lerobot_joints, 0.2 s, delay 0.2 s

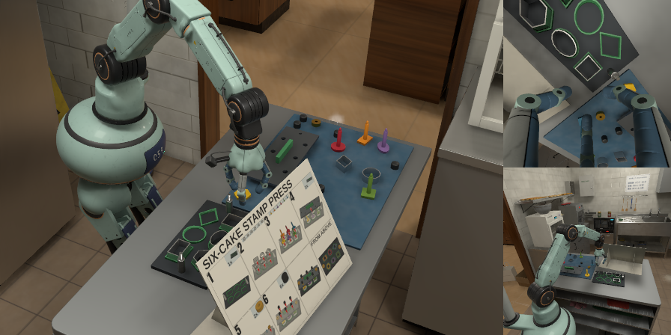R joints 33 32 84 3 59 -132, 468 -302 128, -1 0 -100, -14 99 0, 54, tips 0 -35 147, 30 18 147, -30 17 147. Torso joints 303. Base. Camera 864 -1554 1211, -23 76 -61, 95 30 2
{"j1.pos": 32.7, "j2.pos": 32.5, "j3.pos": 83.7, "j4.pos": 3.4, "j5.pos": 59.5, "j6.pos": -132.4, "grip.pos": 38, "thumb_x.pos": 0.0, "thumb_y.pos": -34.8, "thumb_z.pos": 146.8, "index_x.pos": 30.0, "index_y.pos": 17.5, "index_z.pos": 146.6, "middle_x.pos": -30.2, "middle_y.pos": 17.3, "middle_z.pos": 146.9, "t1.pos": 303.0, "forward.pos": 0.0, "left.pos": 0.0, "turn_left.pos": 0.0}

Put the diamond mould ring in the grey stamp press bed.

{"j1.pos": 33.0, "j2.pos": 32.6, "j3.pos": 83.5, "j4.pos": 3.5, "j5.pos": 59.6, "j6.pos": -132.7, "grip.pos": 38, "thumb_x.pos": 0.0, "thumb_y.pos": -34.8, "thumb_z.pos": 146.9, "index_x.pos": 30.1, "index_y.pos": 17.5, "index_z.pos": 146.5, "middle_x.pos": -30.1, "middle_y.pos": 17.1, "middle_z.pos": 147.0, "t1.pos": 302.9, "forward.pos": 5.5, "left.pos": 49.2, "turn_left.pos": -0.1}
